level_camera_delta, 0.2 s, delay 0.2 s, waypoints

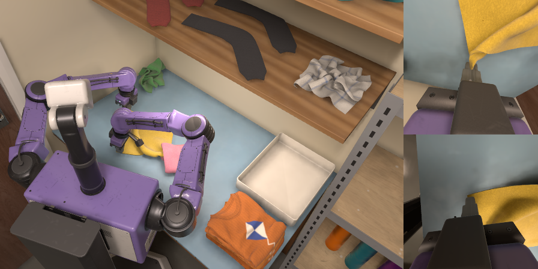R -300 1169 894, -19 98 7, 31 0 95, 0. L -294 1137 1094, -12 99 7, -50 0 -86, 3. Base. Camera 1189, 3 76 65, 100 -4 0

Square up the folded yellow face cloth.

R486500500500500500500 L500500500500500500499 B500500501
